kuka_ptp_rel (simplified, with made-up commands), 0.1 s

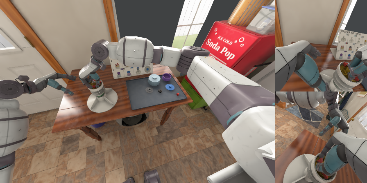R joints 102 26 -81 97 89 -58 -17, 681 132 953, -1 1 -100, 10 99 1, 8, tips 22 38 153, 24 77 155, 9 56 79. L joints 43 37 0 108 68 -71 32, 722 267 959, 0 -70 -71, -100 -1 0, 119, tips 21 14 152, 30 -130 154, 6 -130 154. Torso joints 452. Base. Head -17 51. Camera 202 -23 1403, 60 -19 -78, -30 -95 0

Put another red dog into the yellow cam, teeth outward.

R: GRIP(12.4)
